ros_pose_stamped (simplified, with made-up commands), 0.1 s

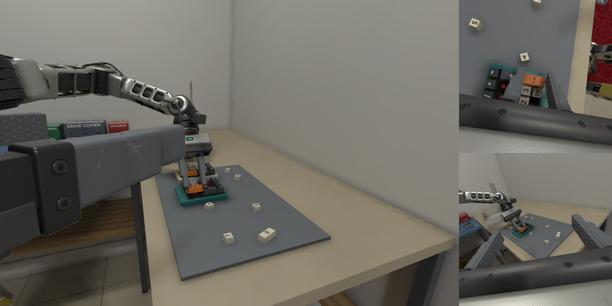R 374 -127 265, 44 89 -7, 90 -45 0, 110. L 425 262 62, 16 -58 -80, -96 -27 0, 34. Camera 449 -287 299, 10 95 -28, 99 -10 2
right_pose: {position: {x: 0.3739, y: -0.1270, z: 0.2650}, orientation: {x: -0.622, y: -0.385, z: -0.580, w: 0.359}}
right_gripper: {position: 0.1100}
left_pose: {position: {x: 0.4245, y: 0.2622, z: 0.0619}, orientation: {x: 0.755, y: -0.573, z: 0.255, w: 0.193}}
left_gripper: {position: 0.0339}

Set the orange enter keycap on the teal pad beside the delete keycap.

right_pose: {position: {x: 0.3739, y: -0.1269, z: 0.2651}, orientation: {x: -0.622, y: -0.385, z: -0.580, w: 0.359}}
left_pose: {position: {x: 0.4245, y: 0.2622, z: 0.0569}, orientation: {x: 0.755, y: -0.572, z: 0.255, w: 0.193}}
left_gripper: {position: 0.0315}
